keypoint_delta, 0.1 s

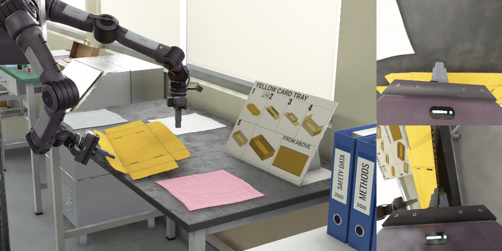R -277 701 2008, 85 48 24, -46 88 -12, 2. L -37 649 2264, -1 100 -2, 24 -2 -97, 0. Base. Camera 1523, 0 28 96, 100 0 0

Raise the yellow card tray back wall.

R500500500498504499502496500 L497516498504499498501499506 B500500500
